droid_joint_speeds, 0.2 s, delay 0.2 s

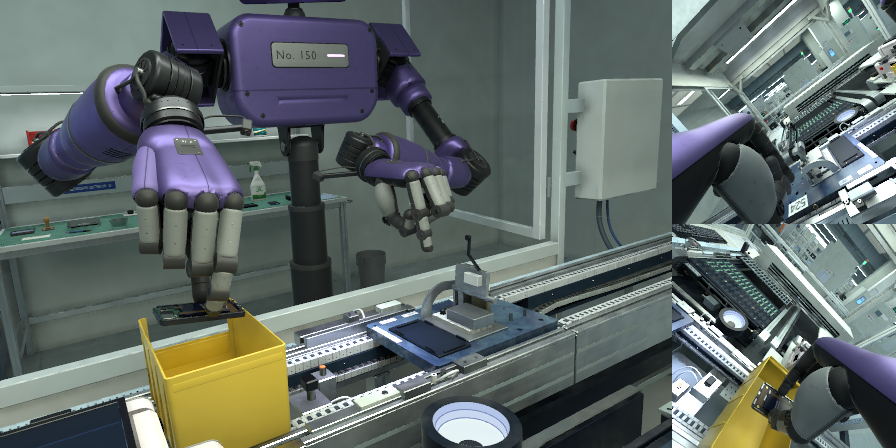R joints 42 49 -32 96 39 -77 23, 848 -559 183, -1 -13 -99, 100 1 -1, 16, tips 27 54 217, 28 113 219, 11 78 110, -17 75 98, -38 73 89. L joints 42 9 -75 107 -22 -97 76, 718 -54 146, 47 4 -88, -88 -8 -47, 0, tips 37 -77 140, 30 -84 218, 11 -76 130, -17 -70 116, -39 -68 104. Torso joints 639. Camera 1510 -704 397, -86 47 -19, 49 87 -7

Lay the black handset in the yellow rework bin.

[-0.15, -0.06, -0.04, -0.11, -0.16, 0.20, 0.06, 1.00, 0.000, 0.000, 0.000, 0.000, 0.000, 0.000, 0.000, 0.000, 0.000, 0.000, 0.000, 0.000, 0.000, 0.000, 0.000, 0.00, 0.00, 0.00, -0.01, 0.00, 0.00, 0.00, 1.00, 0.000, 0.000, 0.000, 0.000, 0.000, 0.000, 0.000, 0.000, 0.000, 0.000, 0.000, 0.000, 0.000, 0.000, 0.000, 0.000]
